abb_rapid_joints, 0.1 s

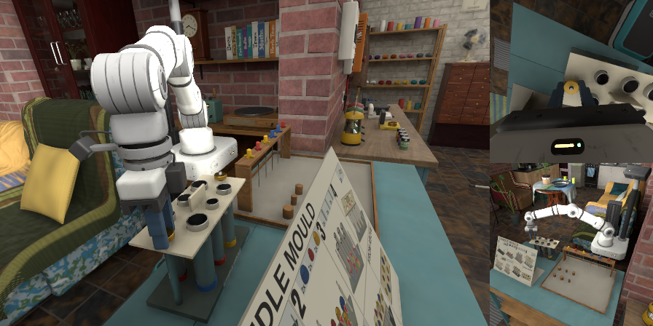R joints 60 53 49 0 78 94, 419 -614 173, 0 0 -100, -44 90 0, 29. Torso joints 502. Base. Camera 667 -841 416, -38 84 -39, 92 40 -5
MoveAbsJ [59.7,52.7,49.1,0.1,78.2,94.5], vmax, fine, tool0;
g_MoveTo 29.1;
Set_torso [501.6];
Set_base [0.0,0.0,0.0];

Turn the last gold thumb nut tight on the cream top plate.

MoveAbsJ [59.8,52.8,48.8,0.1,78.2,122.9], vmax, fine, tool0;
g_MoveTo 23.2;
Set_base [0.2,0.0,0.0];
